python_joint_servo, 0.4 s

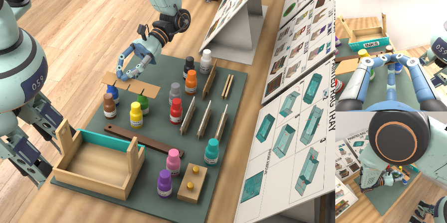R joints -24 53 95 -41 93 -76, 350 1 112, -38 -87 -30, -75 49 -45, 3, tips 0 -9 146, 7 3 146, -10 6 147. Torso joints 270. Base. Camera 676 -772 821, -17 68 -72, 97 26 2
arm.servo_j([-0.422, 0.921, 1.661, -0.720, 1.624, -1.321])
arm.gripper.move(0.003)
arm.move_thumb(0.000, -0.009, 0.146)
arm.move_index(0.007, 0.003, 0.146)
arm.move_middle(-0.010, 0.006, 0.147)
torso.move(0.270)
base.move(0.000, 0.000, 0.000)

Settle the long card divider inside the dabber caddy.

arm.servo_j([-0.422, 0.920, 1.663, -0.720, 1.622, -1.320])
arm.gripper.move(0.000)
arm.move_thumb(0.000, -0.007, 0.145)
arm.move_index(0.004, 0.003, 0.144)
arm.move_middle(-0.005, 0.003, 0.145)
